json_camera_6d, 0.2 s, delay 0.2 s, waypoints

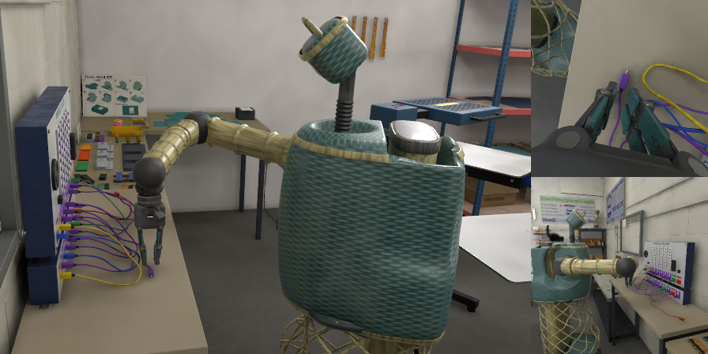R -315 217 1445, -2 99 16, -96 3 -26, 20. Base. Camera 694, 5 -95 -30
{"arm": {"position": [-0.315, 0.217, 1.445], "rotation": [0.264, 0.161, -0.951, -0.964, 0.025, -0.263], "gripper": 0.020}, "base": [0.000, 0.000, 0.000]}

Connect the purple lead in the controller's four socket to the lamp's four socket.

{"arm": {"position": [-0.316, 0.236, 1.452], "rotation": [0.269, 0.165, -0.949, -0.963, 0.023, -0.269], "gripper": 0.020}, "base": [0.000, 0.000, 0.000]}
